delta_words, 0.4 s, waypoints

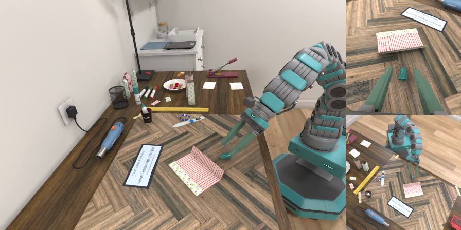R 142 479 519, -68 71 -19, -28 0 96, 46. Camera 1288, -5 54 84, 100 9 0

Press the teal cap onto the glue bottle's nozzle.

R left 8 down 30 near 2 tipaway 0 close 10
